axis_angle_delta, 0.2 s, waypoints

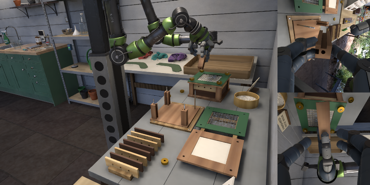R 481 -94 301, 9 54 -84, -99 13 -2, 45, tips 0 -31 145, 12 31 146, -12 31 146. L 487 -51 259, -12 -82 -55, -17 -53 83, 20, tips 0 18 144, 12 -19 146, -12 -19 146. Base. Camera 521 -1174 565, -32 86 -40, 94 31 -10

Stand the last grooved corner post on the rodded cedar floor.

right position: -0.1 -0.4 0.6; rotation: -0.44 0.78 0.44 0.2; gripper: 4.5; thumb: 0.0 -0.1 0.0; index: 0.0 0.0 0.0; middle: 0.0 0.0 0.0
left position: 0.0 0.0 0.0; gripper: 0.5; thumb: 0.0 -2.4 -1.1; index: 0.0 2.2 -1.0; middle: 0.0 2.2 -1.0
base: 0.0 0.0 0.0
